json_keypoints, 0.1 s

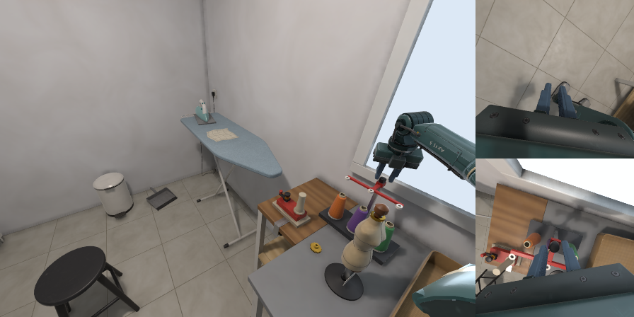R 450 -677 1063, 12 -17 -98, -74 -67 2, 29. L 61 353 487, 21 -1 -98, 49 -86 12, 15. Base. Camera 115 -29 1450, 81 -28 -51, -33 -95 0
{"right": {"points": [435.2, -657.4, 1180.0, 467.7, -661.0, 1062.0, 431.6, -693.8, 1063.2]}, "left": {"points": [34.8, 354.6, 603.9, 69.2, 338.0, 488.8, 52.0, 368.2, 484.6]}, "base": [0.0, 0.0, 0.000]}

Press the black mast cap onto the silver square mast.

{"right": {"points": [436.8, -658.6, 1181.0, 468.1, -663.4, 1063.0, 434.3, -694.2, 1064.2]}, "base": [-0.2, 0.0, 0.000]}
